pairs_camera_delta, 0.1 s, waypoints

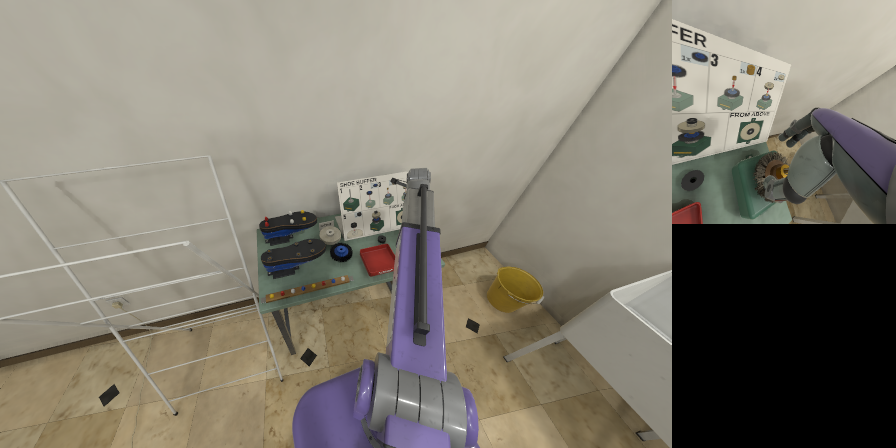R 329 -84 976, -1 71 70, 56 -58 59, 55, tips 15 13 122, 23 82 123, 6 82 123, -9 32 78, -18 32 70. Base. Camera 881, 0 -71 -70

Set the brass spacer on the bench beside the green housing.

position x=+57 y=-5 z=-16 rotation rx=+0.0 ry=+0.1 rz=-0.4 grip=+1 thumb thumb_x=+0 thumb_y=+0 thumb_z=+0 index index_x=+0 index_y=+0 index_z=+0 middle middle_x=+0 middle_y=+0 middle_z=+0 ring ring_x=+0 ring_y=+0 ring_z=+0 little little_x=+1 little_y=+0 little_z=+0 | base forward=+0 left=+0 turn_left=+0.0
